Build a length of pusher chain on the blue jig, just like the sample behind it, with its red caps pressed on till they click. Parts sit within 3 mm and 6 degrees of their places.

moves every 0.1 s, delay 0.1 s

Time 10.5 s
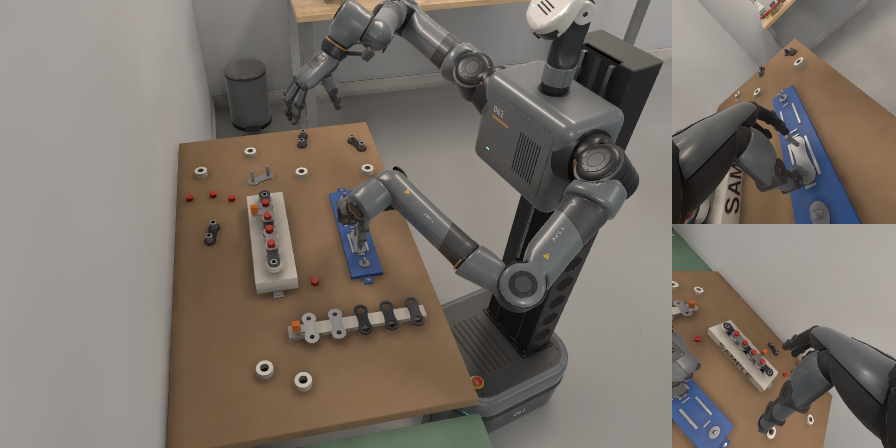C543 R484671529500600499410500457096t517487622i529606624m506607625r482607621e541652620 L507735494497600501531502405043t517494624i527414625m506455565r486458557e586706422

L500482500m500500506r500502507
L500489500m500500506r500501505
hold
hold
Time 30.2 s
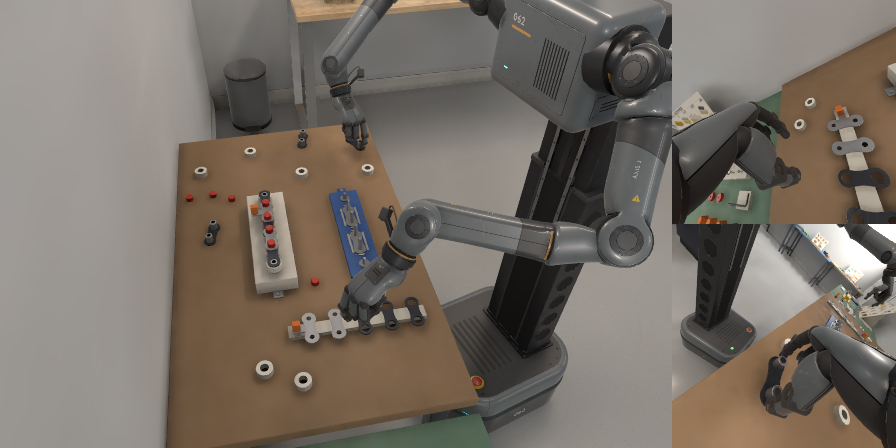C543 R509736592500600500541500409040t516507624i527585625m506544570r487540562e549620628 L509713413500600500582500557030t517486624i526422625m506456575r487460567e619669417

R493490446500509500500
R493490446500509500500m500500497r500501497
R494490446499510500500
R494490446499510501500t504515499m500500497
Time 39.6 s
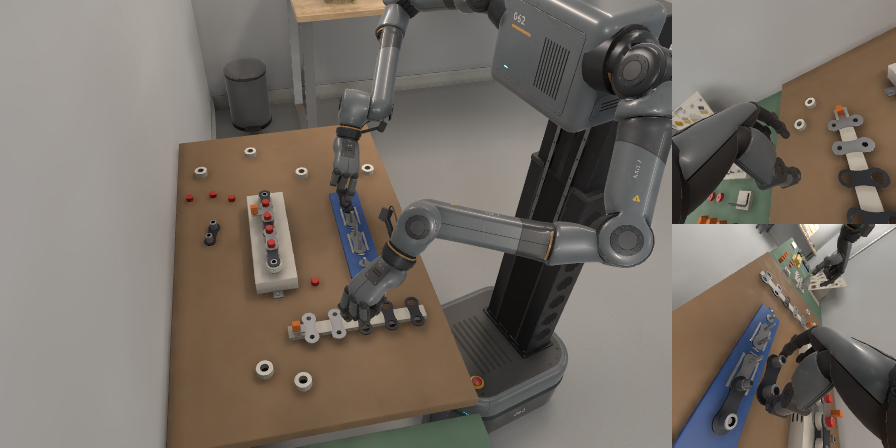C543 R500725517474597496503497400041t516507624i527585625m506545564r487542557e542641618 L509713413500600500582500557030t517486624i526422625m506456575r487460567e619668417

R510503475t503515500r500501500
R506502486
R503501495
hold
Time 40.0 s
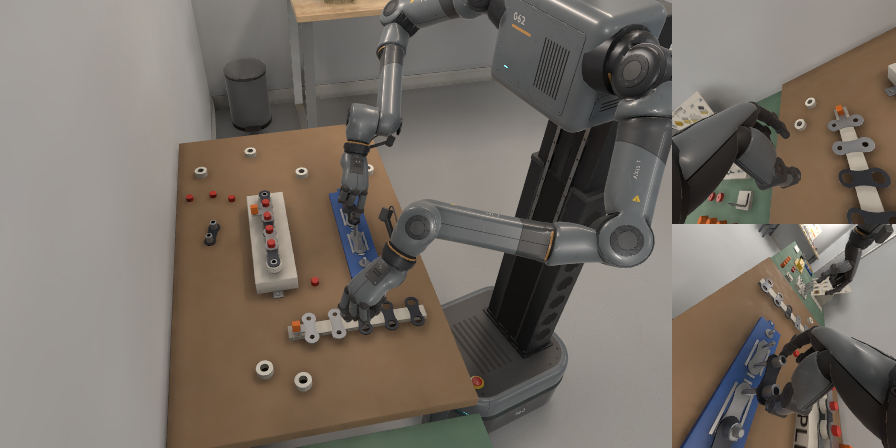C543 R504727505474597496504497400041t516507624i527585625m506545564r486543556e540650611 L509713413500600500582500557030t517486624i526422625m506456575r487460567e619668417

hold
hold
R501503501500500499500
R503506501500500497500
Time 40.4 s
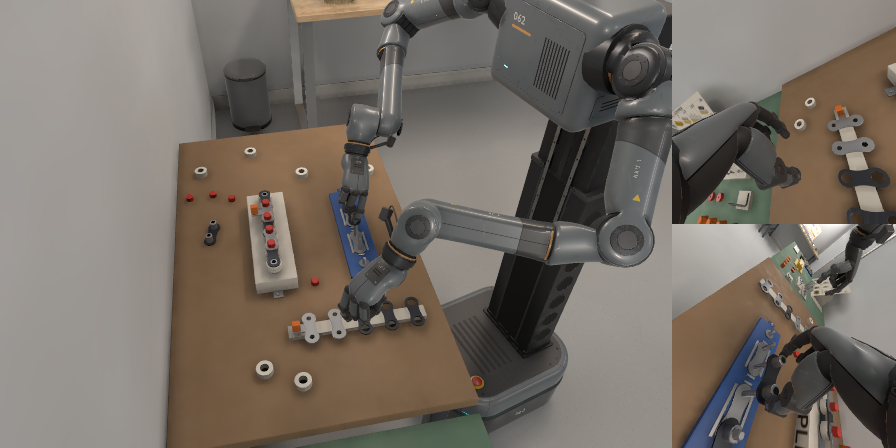C543 R504727505474597496504497400041t516507624i527585625m506545564r486543556e541651611 L509713413500600500582500557030t517486624i526422625m506456575r487460567e619668417

R503508501
R501509500
R501511500
R500513500
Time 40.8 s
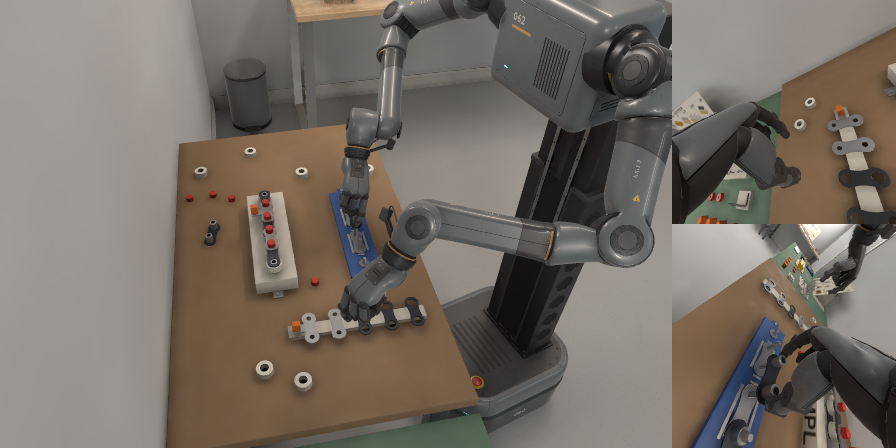C543 R505730506477597496504497400041t516507624i527585625m506545564r486543556e541652610 L509713413500600500582500557030t517486624i526422625m506456575r487460567e619668417

R500514500
R500515500
R501513500
R501510500
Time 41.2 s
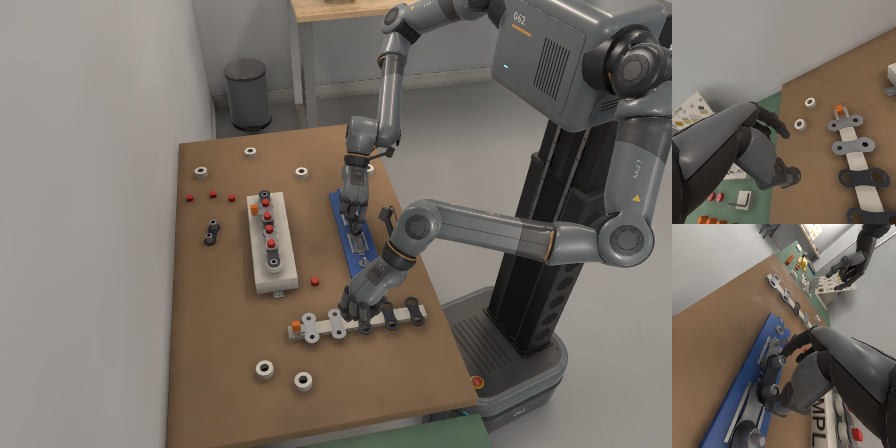C543 R505737505477597496504497400041t517507624i527585625m506545564r486543556e541655608 L509713413500600500582500557030t517486624i526422625m506456575r487460567e619668417

hold
hold
hold
R500501500t502511500i499489500
Rt501504500i500496500
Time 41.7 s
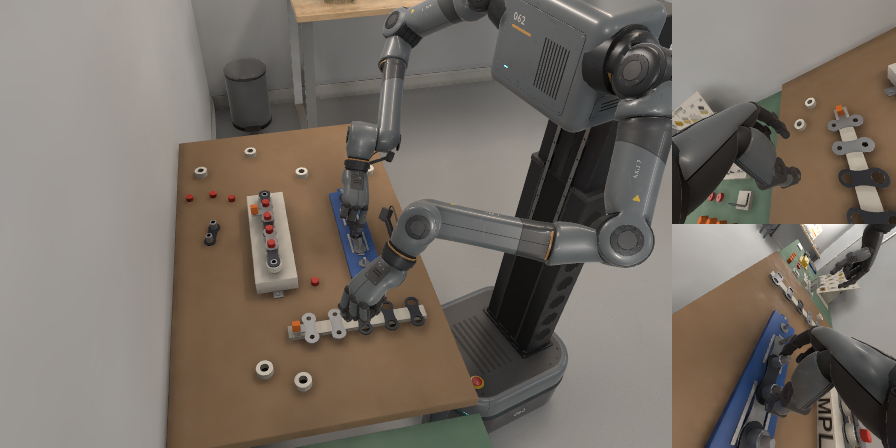C543 R505739505477597496504497400041t517507624i527585625m506545564r486543556e542656608 L509713413500600500582500557030t517486624i526422625m506456575r487460567e619668417

Rt500499500i500501500
Rt500499500i500501500
Rt500498500i500502500
R500499500t500498500i500502500
R500490500t500496500i500504500
R500480500i500504500m500500501r500500501
R500474500t500498500m500499505r500499505
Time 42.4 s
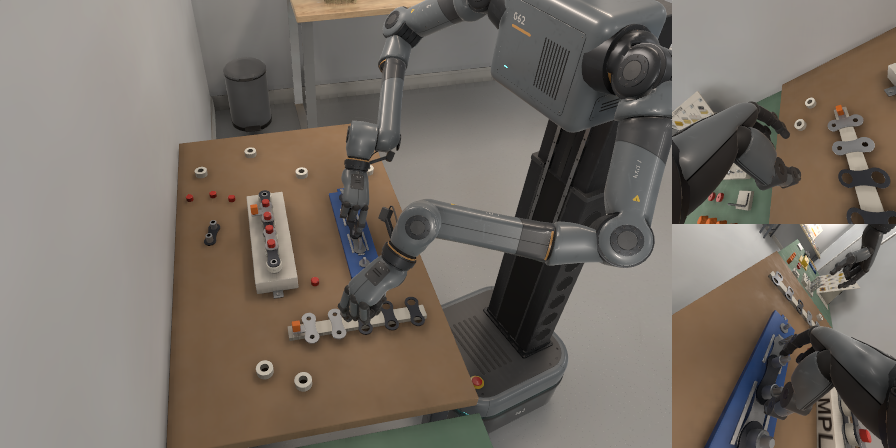C543 R505738505477597496504497400047t516503624i527589625m506545564r486543556e542656608 L509713413500600500582500557030t517486624i526422625m506456575r487460567e619668417

R500472500m500498507r500497507
R500470500m500499507r500498507
R500470500t501499500m500500506r500499505
R500476500e494483505
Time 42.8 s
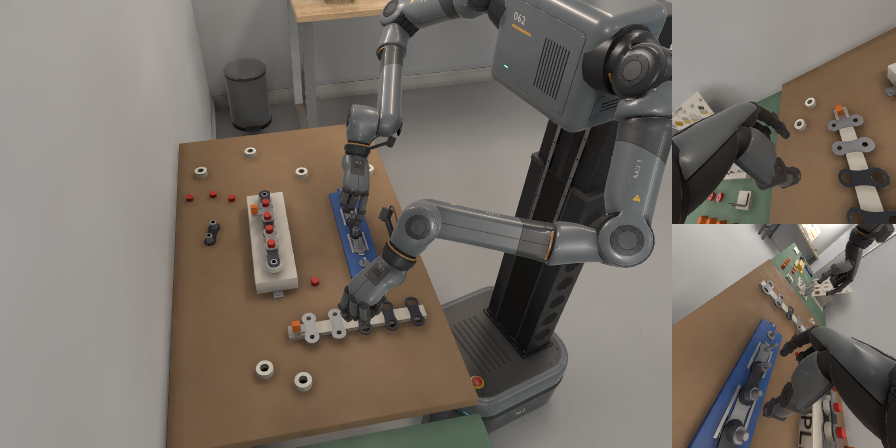C543 R505726506477597496504497400049t516502624i528591625m506543570r487541563e540649611 L509713413500600500582500557030t517486624i526422625m506456575r487460567e619668417

R500483500m500501503r500500502
R500491500
Rm500500501
hold
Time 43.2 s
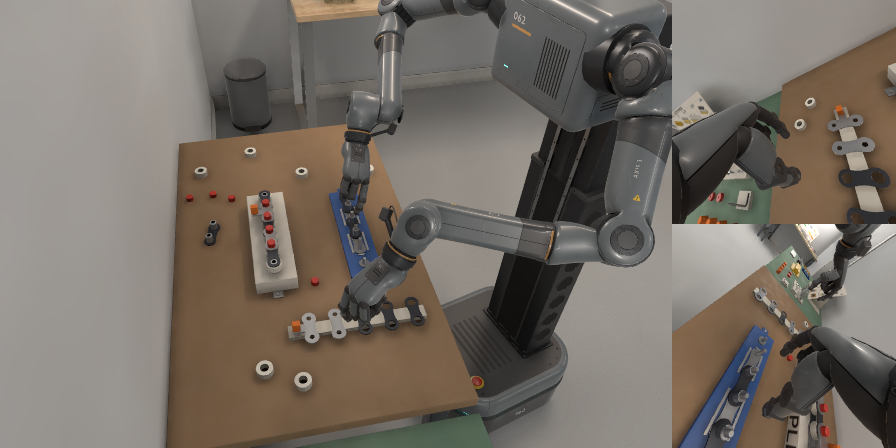C543 R506718506477597496504497400050t517501624i528591625m506544575r487541566e538644613 L509713413500600500582500557030t517486624i526422625m506456575r487460567e619668417

R499500500500501500500
hold
hold
B501500500
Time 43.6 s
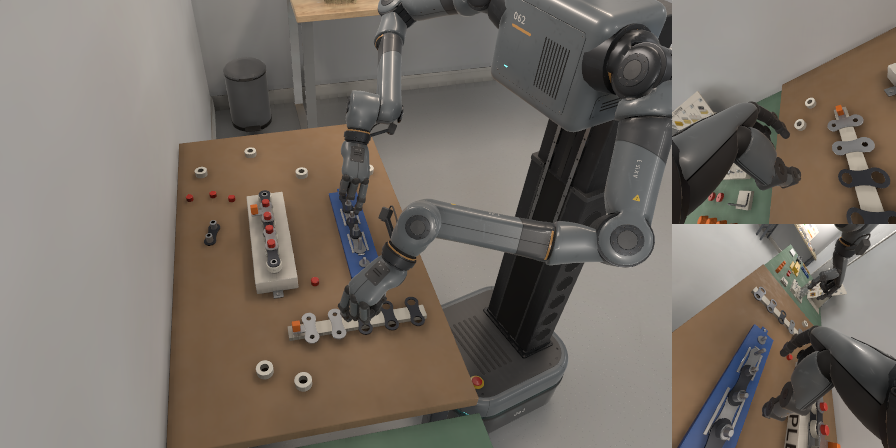C543 R505718506477597496503497400050t517501624i528591625m506544575r487541567e538644613 L509713413500600500582500557030t517486624i526422625m506456575r487460567e619668417

B509500500
B523500501
B537500501
R495503497 B547500501
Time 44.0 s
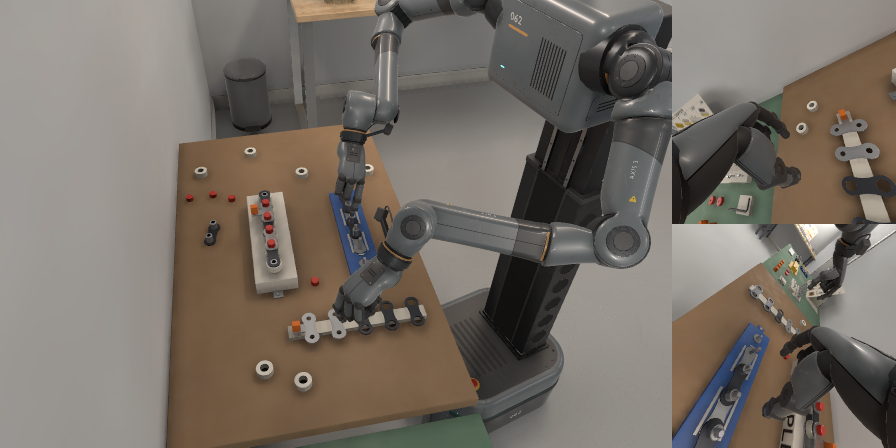C543 R501717503476597496503496400050t517501624i528591625m506544575r487541567e534644611 L505712411499600500582501557030t517486624i526422625m506456575r487460567e615668415

B550500501
B547500502
B536500501
B521500501
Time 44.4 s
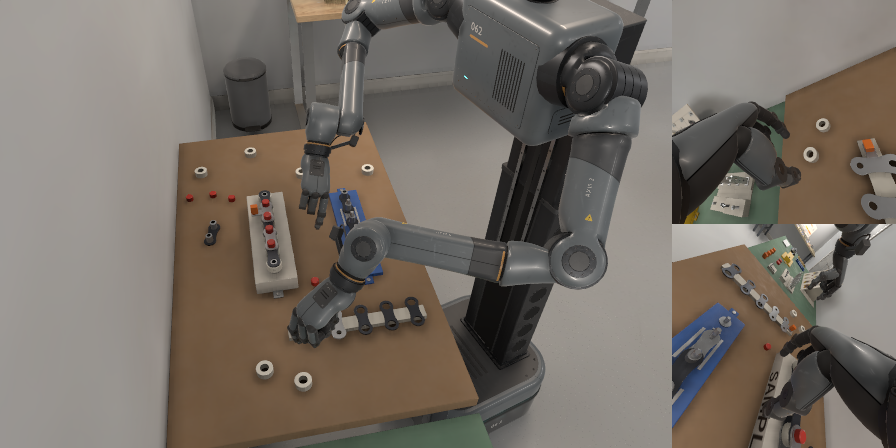C543 R480719493478597496504497400050t517501624i528591625m506544575r487541567e516644602 L484714400501600500582499558030t517486624i526422625m506456575r487460567e597668407

hold
hold
hold
hold
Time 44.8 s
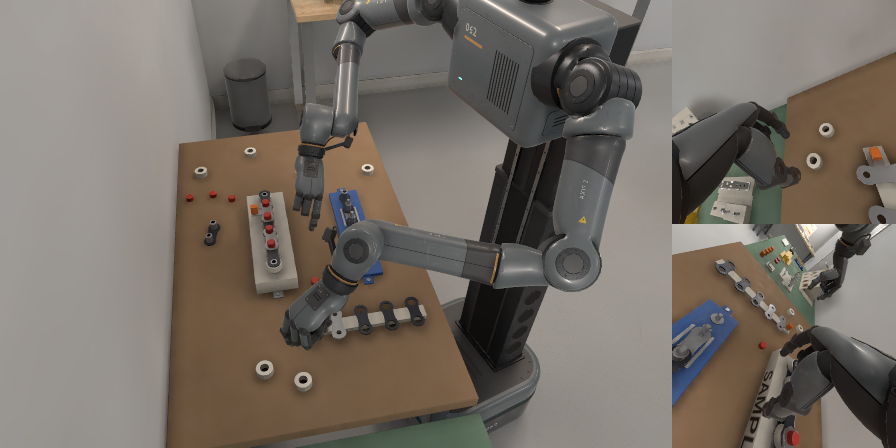C543 R479718492477597496504497400050t517501624i528591625m506544575r487541567e510644599 L483712400500600500582500558030t517486624i526422625m506456575r487460567e592668404

hold
hold
hold
hold
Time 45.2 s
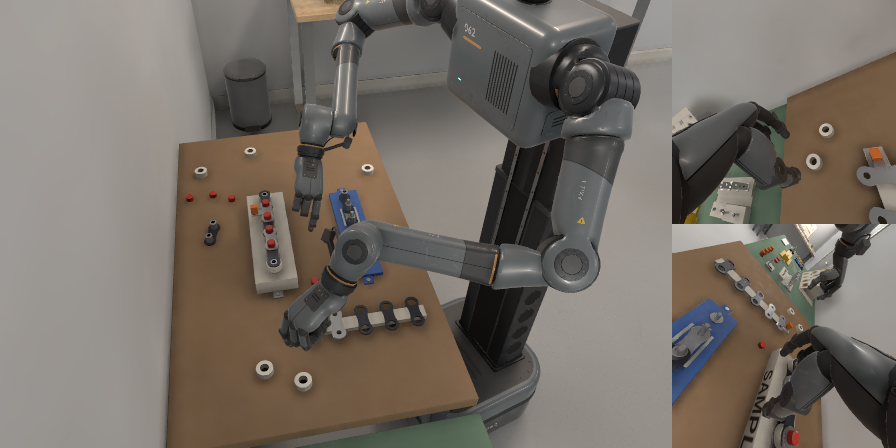C543 R478718492477597496504497400050t517501624i528591625m506544575r487541567e511644600 L482713399500600500582500558030t517486624i526422625m506456575r487460567e593668404

R489497503500501500500t499497500i500503500
R473495505500503500500
R459494507500504501500t500498500
R452493508500504501500
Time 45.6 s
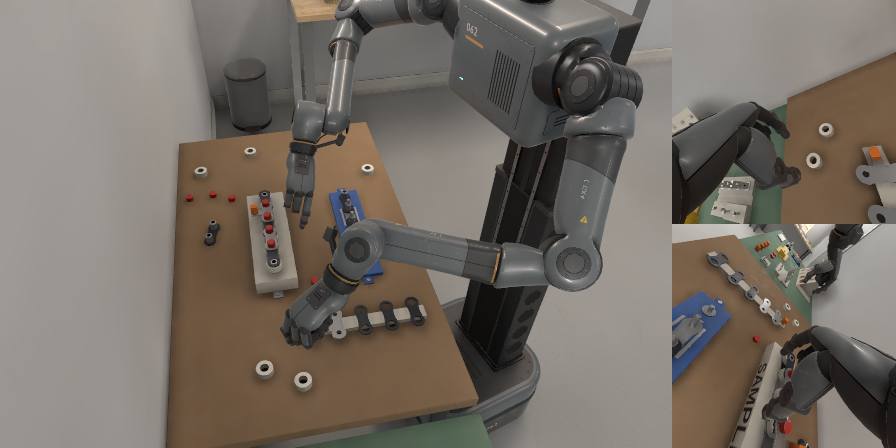C543 R471717494477597497501497400054t516498624i528594625m506544575r487541567e509642599 L482713400500600500582500558030t517486624i526422625m506456575r487460567e593668404

R449493509500505501500
R449494510500505501500
R449497510500505501500
R449501509500505501500
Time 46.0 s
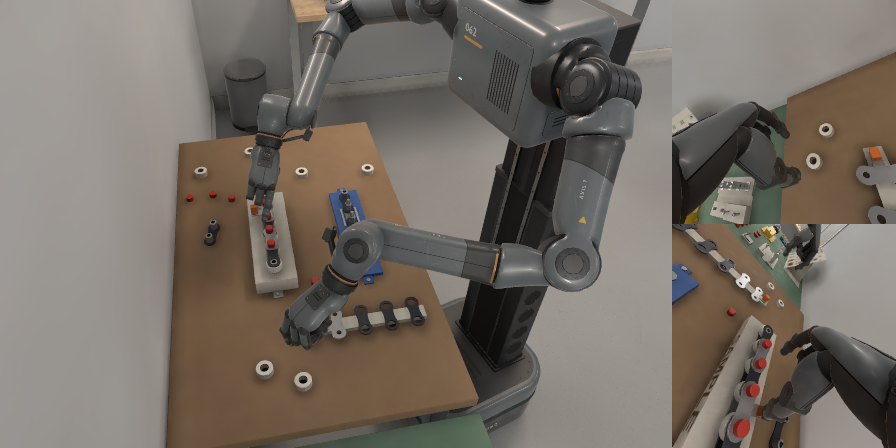C543 R448714498475597498494497400054t517498624i528594625m506544575r487541567e504637595 L482713400500600500582500558030t517486624i526422625m506456575r487460567e593668404

R452511508500505501500
R456520508500504501500
R460529508500504501500
R463532507500504501500
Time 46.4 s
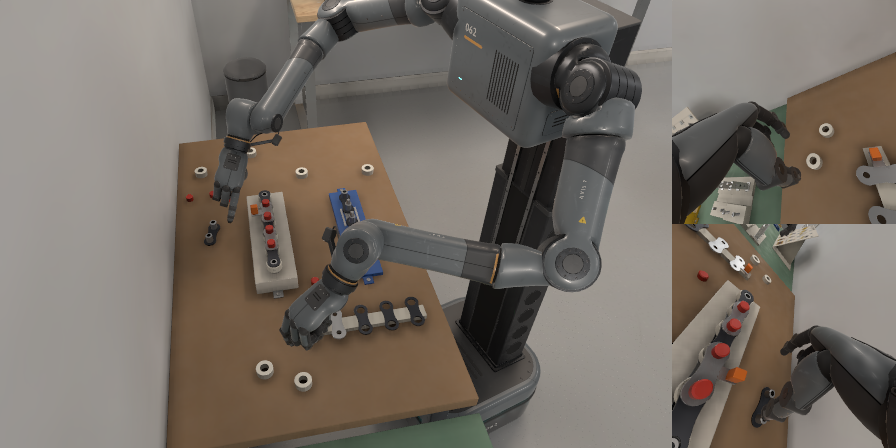C543 R428721502475597500488496401054t517498624i528594625m506544575r487541567e498639587 L482713400500600500582500558030t517486624i526422625m506456575r487460567e593668404

R467532507501503501500
R471527505501503501500
R479521504
R487514503500501501500
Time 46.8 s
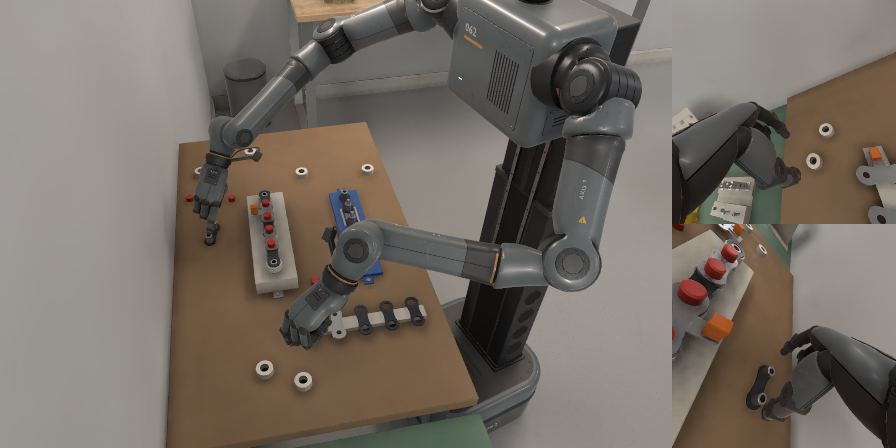C543 R414734505475597501483497402054t517498624i528594625m506544575r487541567e496647572 L482713400500600500582500558030t517486624i526422625m506456575r487460567e593668404

R494507502500501501500
R498502501
hold
hold
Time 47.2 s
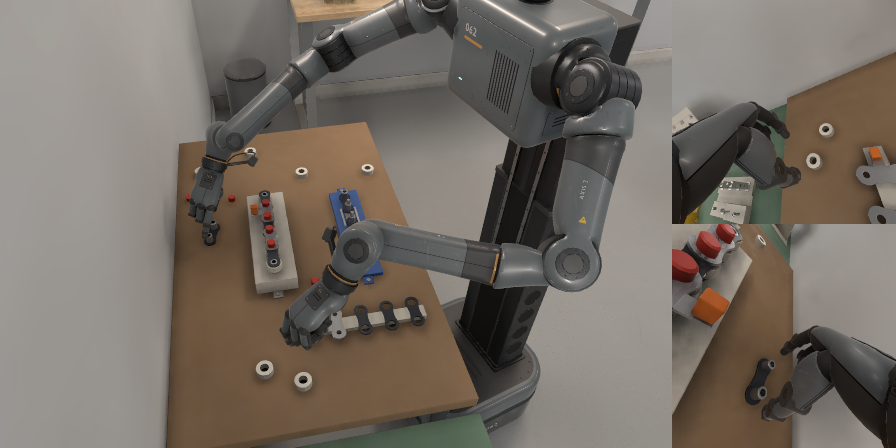C543 R412736505474597501482497402054t517498624i528594625m506544575r487541567e495650566 L482713400500600500582500558030t517486624i526422625m506456575r487460567e593668404

R501508499
R501515499500501500500t500501500i500498500
R501516499t500503500i500496500
R501513499t500506500i500494500
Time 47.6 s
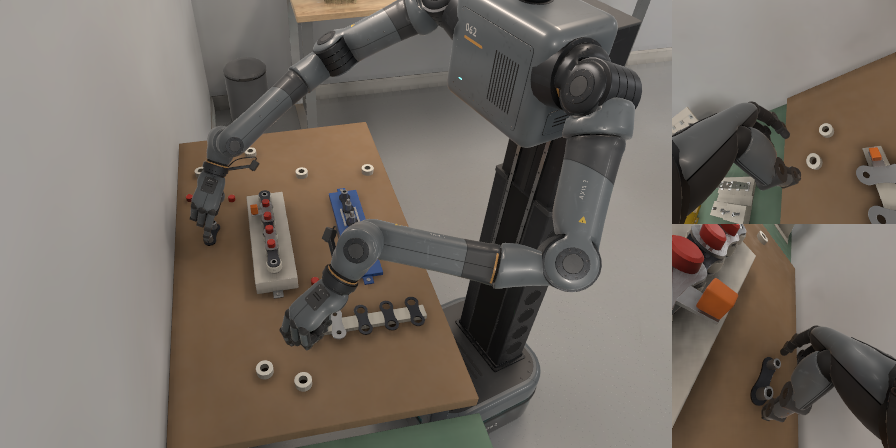C543 R412741505474597502481497402053t517499624i528593625m506544575r487541567e496651564 L482713400500600500582500558030t517486624i526422625m506456575r487460567e593668404

R501508499t500510500i499490500
R500503500t500510500i500496500
Rt500503500i500496500
Rt500501500i500496500
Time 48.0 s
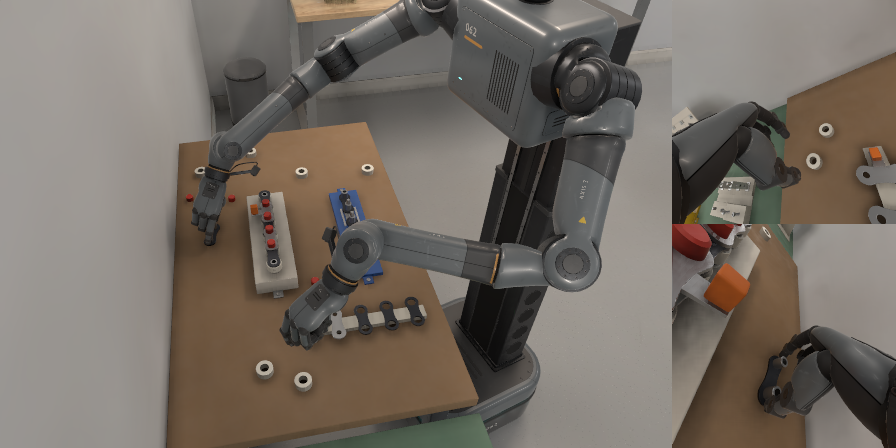C543 R412744505474597502481496402042t517506624i527587625m506544575r487541567e496653560 L482713400500600500582500558030t517486624i526422625m506456575r487460567e593668404

Rt500506500i499489500m500500497r500500498
R500498500t501513500i499484499r500500497
R502487500t501515500m500500497
R506475499t502517499i499485498m500500497r500500497
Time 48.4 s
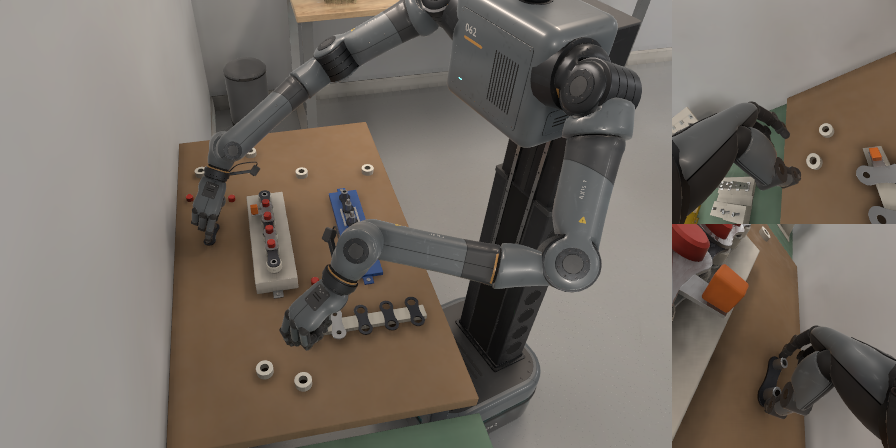C543 R412743504474597502481497402041t516506624i527584625m506544572r487541564e496653560 L482713400500600500582500558030t517486624i526422625m506456575r487460567e593668404

R517464497500499500500m500500497r500500497e496476541
R528459494500498500500m500500497
R534456493500497499500m500500497r500500497
R536457491500497499500
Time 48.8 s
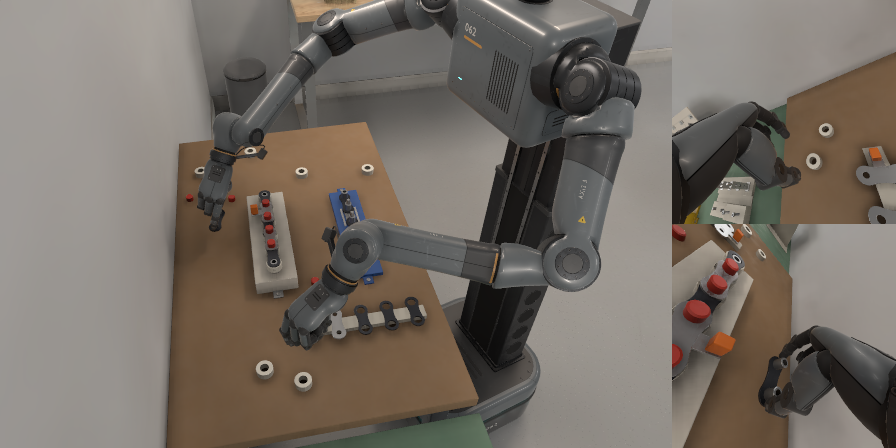C543 R420727503474596502483497402041t516507624i527584625m506544569r487541561e496644577 L482713400500600500582500558030t517486624i526422625m506456575r487460567e593668404

R540464490500497500500m500500497r500501497
R545475489499497500500
R549487488499496499500m500500497r500501498
R552496488500496499500
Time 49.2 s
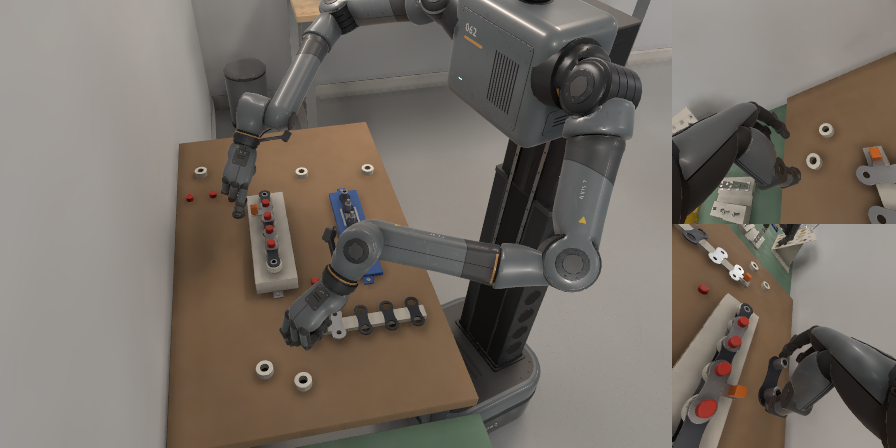C543 R439713498473596500487497401041t516507624i527584625m506544566r487542558e499636590 L482713400500600500582500558030t517486624i526422625m506456575r487460567e593668404

R554501487500496499500
R555504487500495500500m500501499r500501499
R554507487500495500500
R555511487500496499500
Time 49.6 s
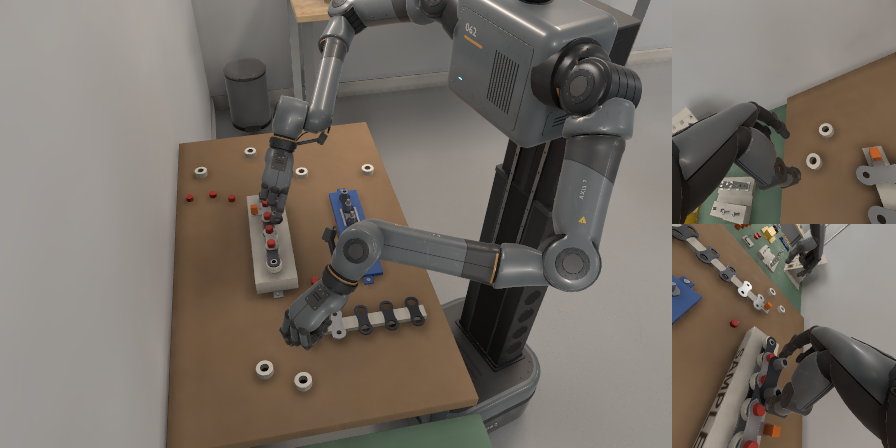C543 R462714492474596499494497400041t516507624i527584625m506544564r486542557e505640596 L482713400500600500582500558030t517486624i526422625m506456575r487460567e593668404

R554513487500496500500
R553514488500496500500
R553514488500496500500
R552514488500496499500
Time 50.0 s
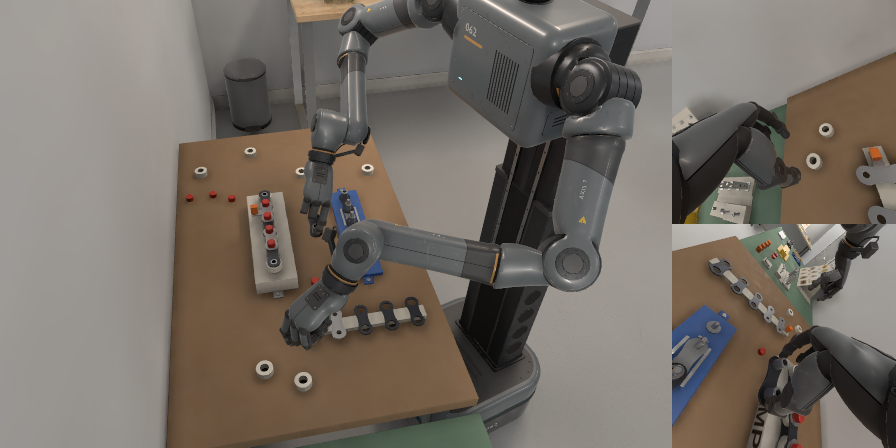C543 R485719487474597497500497400041t516507624i527584625m506545563r486543556e512650597 L482713400500600500582500558030t517486624i526422625m506456575r487460567e593668404

R548513489500496499500
R543512490500496500500
R533509493500497500500
R522506495
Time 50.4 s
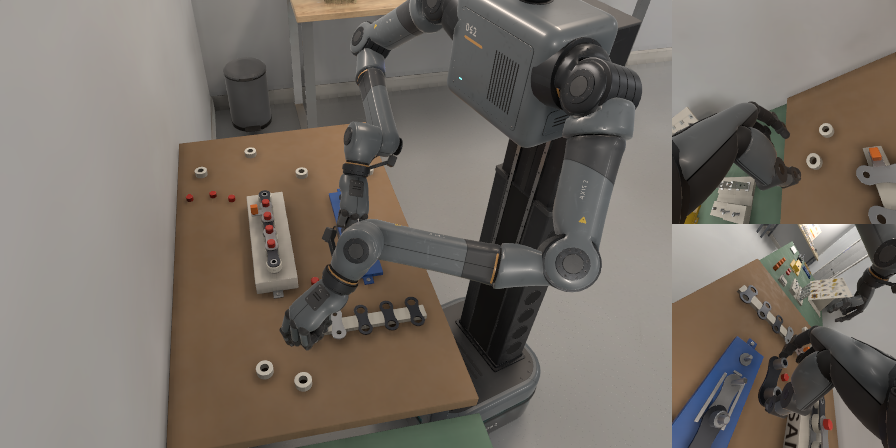C543 R505725482475597496505497400041t516507624i527584625m506545563r486543556e519660595 L482713400500600500582500558030t517486624i526422625m506456575r487460567e593668404

R511503498
hold
hold
hold
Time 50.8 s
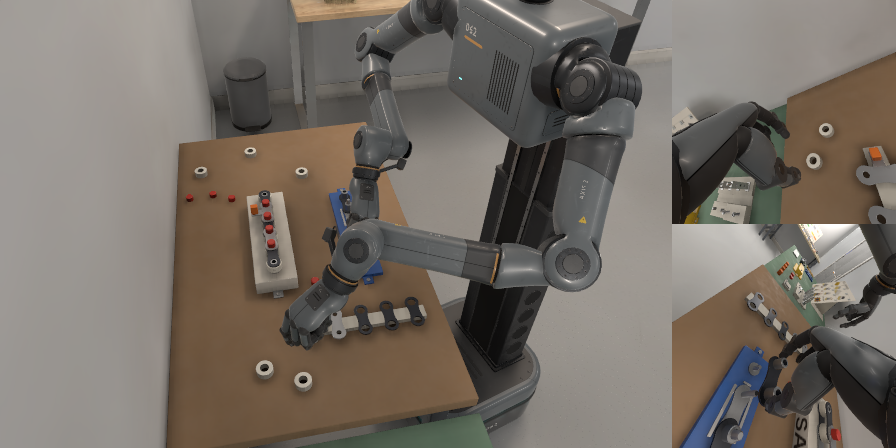C543 R509726481475597496506497400041t516507624i527584625m506545563r486543556e522663594 L482713400500600500582500558030t517486624i526422625m506456575r487460567e593668404

R504504501499500501500
R508509501498501502500
R507510501499501502500
R503509501
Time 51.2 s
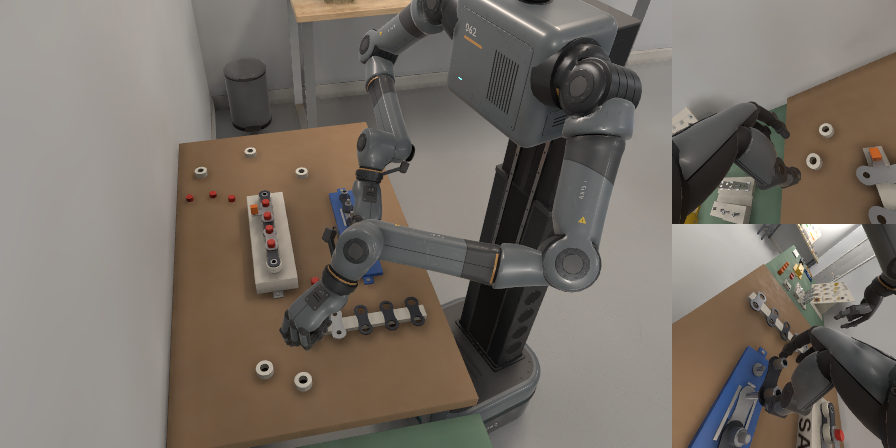C543 R511729481473596494505495400041t516507624i527584625m506545563r486543556e525665595 L482713400500600500582500558030t517486624i526422625m506456575r487460567e593668404

R501512500
R500514500t503515500
R500515500
R500514500
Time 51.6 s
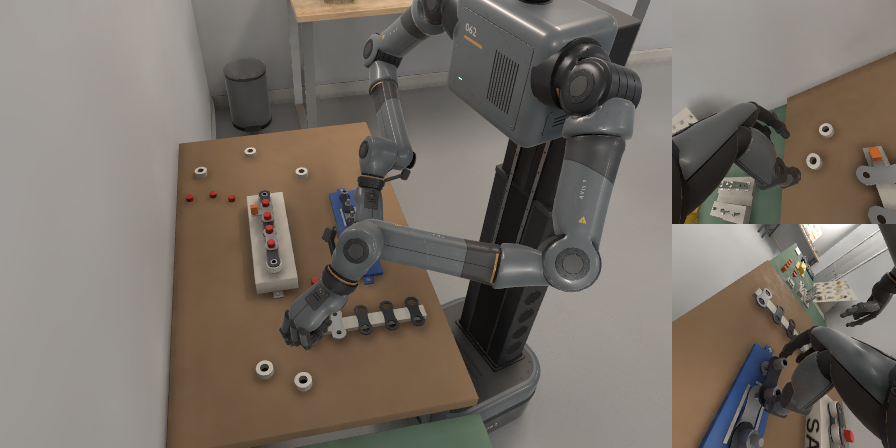C543 R511734481473596495505496400041t516506624i527584625m506545563r486543556e527667594 L482713400500600500582500558030t517486624i526422625m506456575r487460567e593668404

R501512500
R501510500
hold
hold
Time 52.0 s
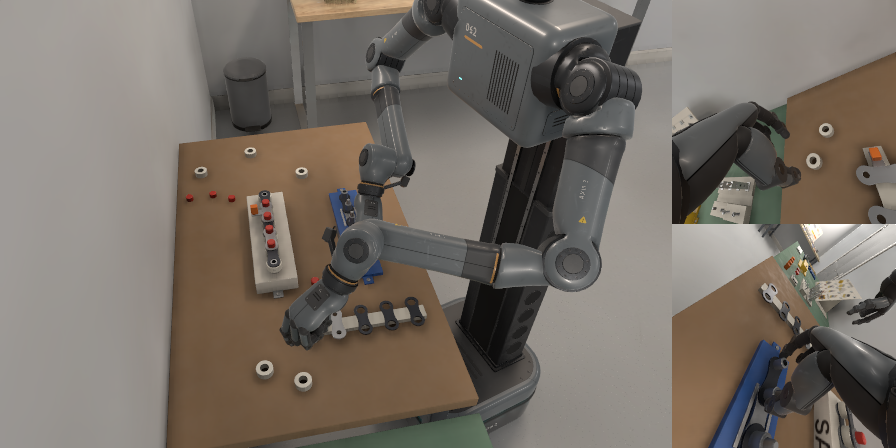C543 R511739481472596494505495400041t517506624i527583625m506545563r486543556e529669593 L482713400500600500582500558030t517486624i526422625m506456575r487460567e593668404

hold
Rt502512500i499489500
R500500500t501504500i500496500
Rt500499500i500501500
Rt500499500i500501500
Rt500498500i500502500
R500498500t500498500i500502500
R500488500t500495500i500506500m500500502r500499502
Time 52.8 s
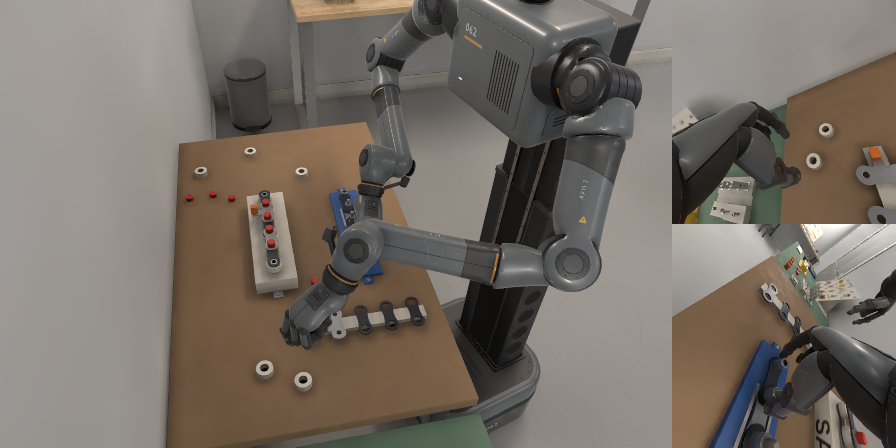C543 R511739481473596494505496400045t516504624i527586625m506545563r486543556e529669593 L482713400500600500582500558030t517486624i526422625m506456575r487460567e593668404

R500479500i501506500m500499506r500499505
R500477500t500498500m500498507r500497506
R499482500t501501500m500499507r500498506
R500489499m500500505r500499505
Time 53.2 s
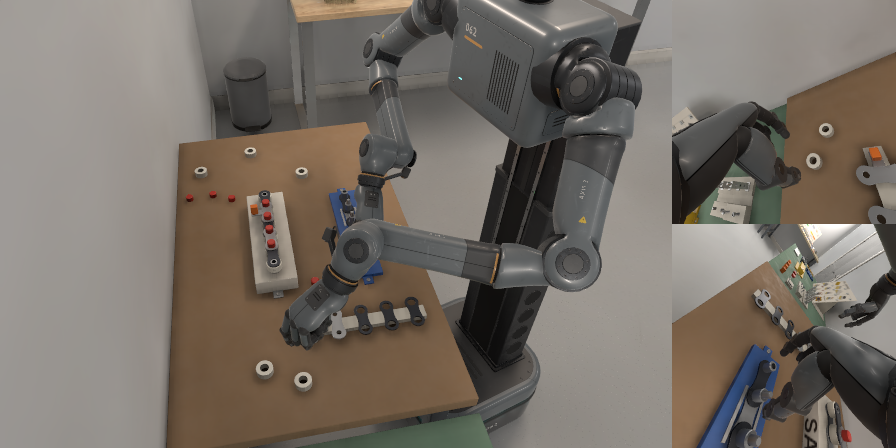C543 R511731481473596494505495400051t516500624i528592625m506543570r487540562e527667595 L482713400500600500582500558030t517486624i526422625m506456575r487460567e593668404

Rm500501504r500500504
R500500500
hold
R499499502500501500500t500502500i500497500
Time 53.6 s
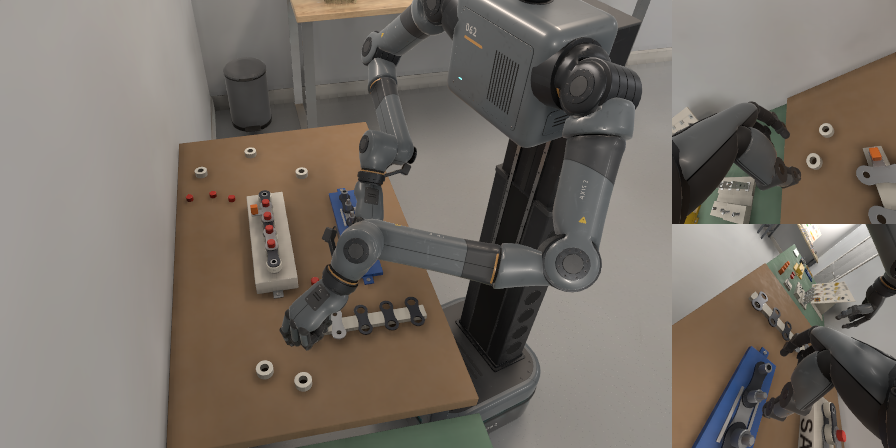C543 R511729481473596494505496400050t517501624i528592625m506544574r487540566e526666595 L482713400500600500582500558030t517486624i526422625m506456575r487460567e593668404

R494496511500506499500t500507500i499492500
R489493523500511498500t500511500i499488500
R483492534500517497500t500510500i499490500e514486525
R479493542500522496500t500503500i500495500e518483528
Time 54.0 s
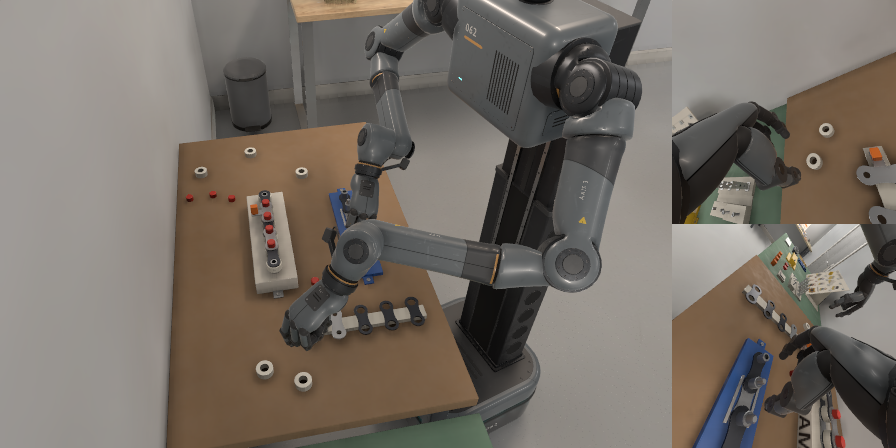C543 R508727488474597497493496400038t517509624i527582625m506544574r487540566e529664599 L482713399500600500582500558030t517486624i526422625m506456575r487460567e593668404

R477495545500524496500t500502500i500498500
R476498546500524496500i500499500
R476500546500523496500
R476501546499523497500t500499500i500498500
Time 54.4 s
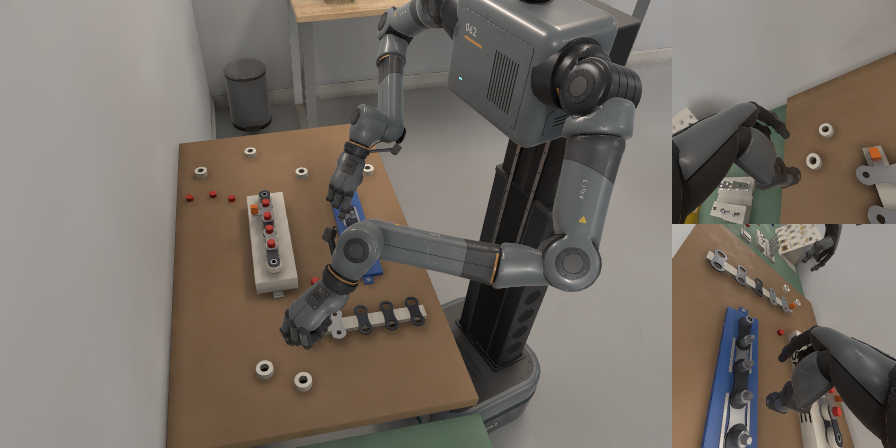C543 R498725508482598505458497409033t517512624i526579625m506544574r487540566e538657610 L482713400500600500582500558030t517486624i526422625m506456575r487460567e593668404

R476503546499524497500t500505499i500493499m500500499r500500499
R476506546499524497500t500501500i500498500m500500501r500501500
R476509546498524497500i500502500
R477511546498524497500m500500501r500500501
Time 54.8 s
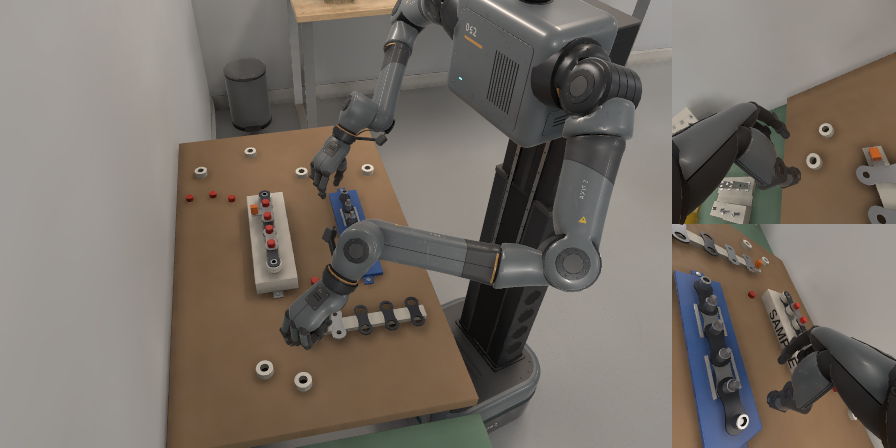C543 R488727528490599507429498429029t517514624i526575625m506544575r487540566e547650617 L482713400500600500582500558030t517486624i526422625m506456575r487460567e593668404

R477512545498523498500
R477513545497523498500
R477513546497524498500t500501500e515504500
R477513545497523498500
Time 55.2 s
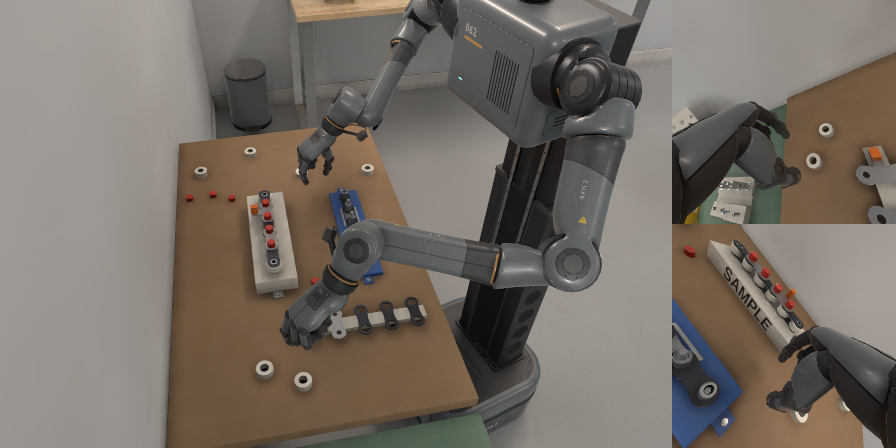C543 R479732548497600505409499458031t517513624i526578625m506544575r487540567e556650619 L482713400500600500582500558030t517486624i526422625m506456575r487460567e593668404

R479512541497521499500
R483511535497518499500
R488508526498513500500
R492505517499509500500
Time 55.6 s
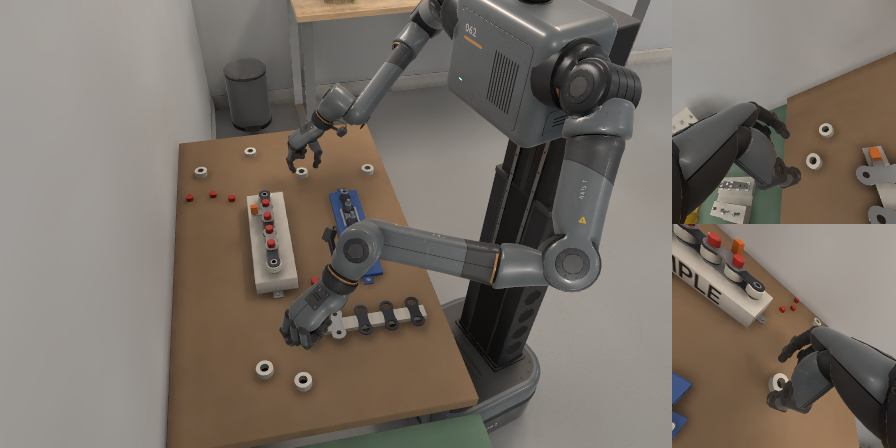C543 R470737565500600500401500487030t517514624i526578625m506544575r487540567e561653618 L482713400500600500582500558030t517486624i526422625m506456575r487460567e593668404

R496503508500505500500
R498501502
hold
hold
R499507501
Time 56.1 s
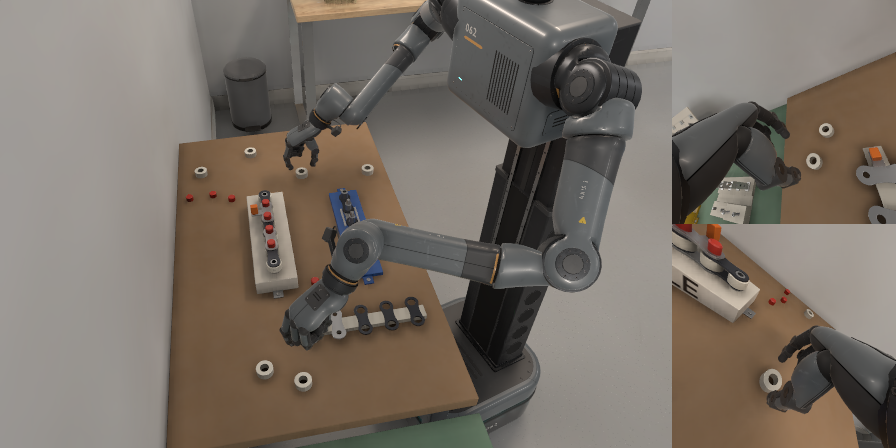C543 R469738569500600500400500493030t517514624i526578625m506544575r487540567e562654617 L482713400500600500582500558030t517486624i526422625m506456575r487460567e593668404

R497514502t500503500i500497500
R497515502
R499513501t500508499i499493499m500500498r500500498
R501508500t500504500i500496500m500500499r500500499
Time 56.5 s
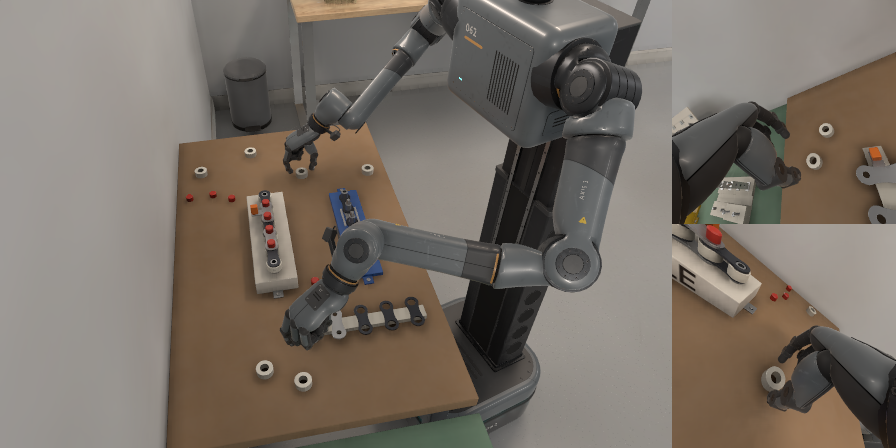C543 R468743569500600500400500493028t517516624i526576625m506544575r487540567e561657615 L482713400500600500582500558030t517486624i526422625m506456575r487460567e593668404

R500503499t499508500i499493500r500500501
Rt500503500i500497501m500500501r500500501
R500500500t500504500i500496500
Rt501503499
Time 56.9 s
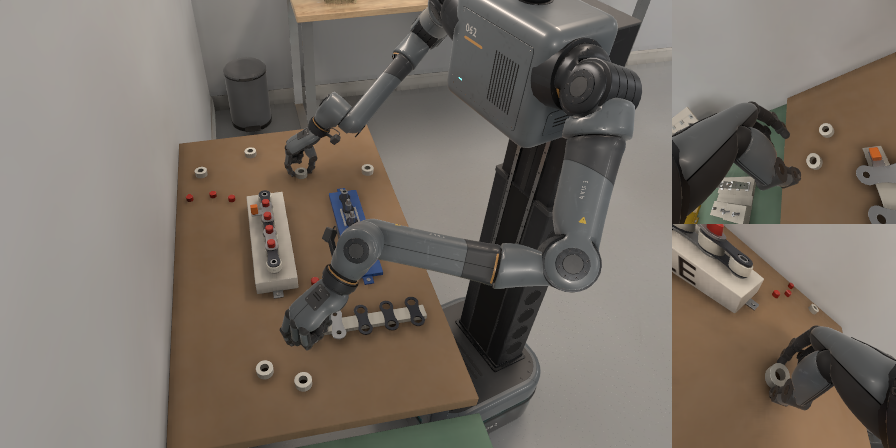C543 R468745569500600500400500493018t517522624i526571625m506544574r487540567e561659614 L482713400500600500582500558030t517486624i526422625m506456575r487460567e593668404

R501498499t501509498i499491498m500500498r500500497
R502490496t501515497i499486496m500500497
R505481491t501515497i499485496r500500497e499490506
R512480478t502516496i499484495m500500497r500500497e501495503
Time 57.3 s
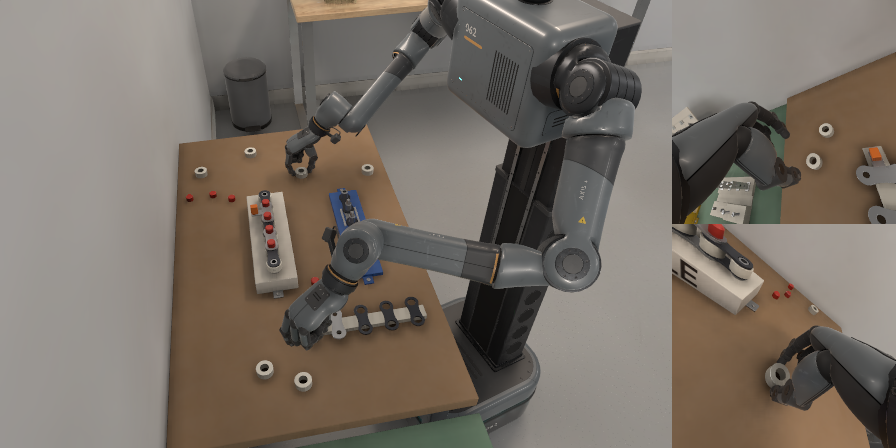C543 R468744569500600500400500493016t516524623i526569625m506544573r487540565e562658615 L482713400500600500582500558030t517486624i526422625m506456575r487460567e593668404

R518483465m500500497r500500497e505504497
R521484458m500500497r500500497e506511492
R522485456t504515497m500500497r500500497e505514490
R522486456e503516488
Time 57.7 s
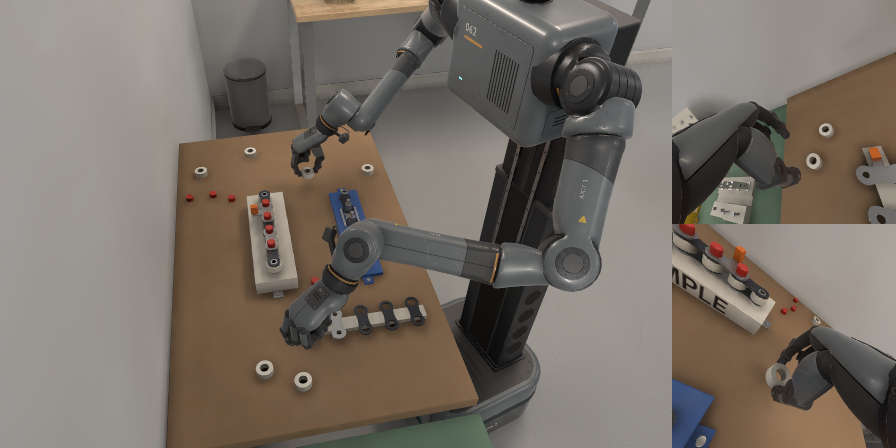C543 R475736555500600500400500493015t515524623i526569625m506544569r487540561e564659614 L482713400500600500582500558030t517486624i526422625m506456575r487460567e593668404

R522486457m500500497r500501497e501517486
R522485457e500518484
R523486456t504516496i499485496m500500497e499519482
R523489456r500501499
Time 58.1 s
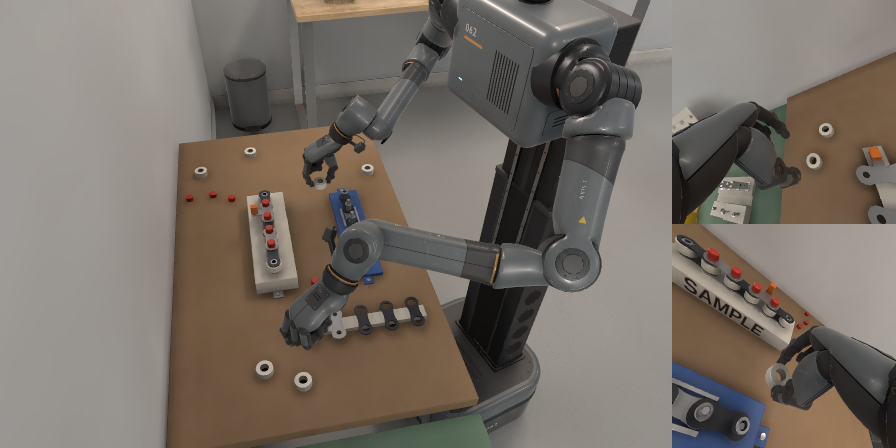C543 R484729536500600500400500493016t516524623i525569625m506544566r487541558e565666608 L482713400500600500582500558030t517486624i526422625m506456575r487460567e593668404

R524492456
R525496456
R526499456e499520472
R527501457500499500500e499518471
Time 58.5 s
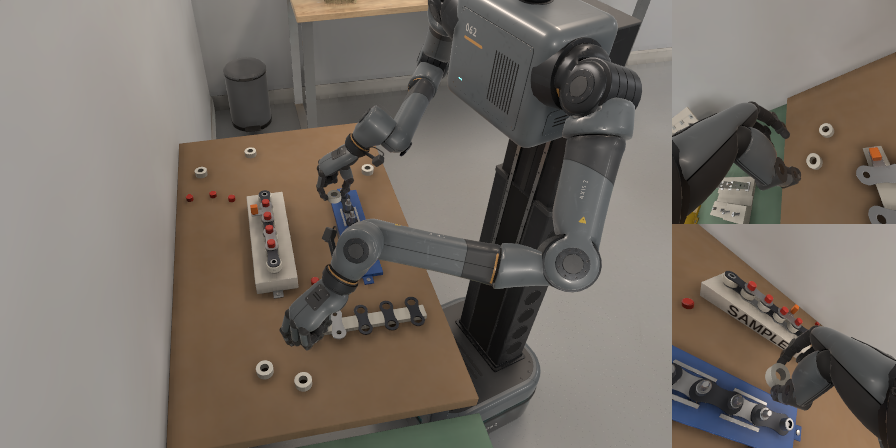C543 R494726517500600500400500493016t516524623i526569625m506544564r487542557e565675597 L482713400500600500582500558030t517486624i526422625m506456575r487460567e593668404

R526503458e501517470
R524505463e502514471
R521506468e502511475
R515505476e501508481
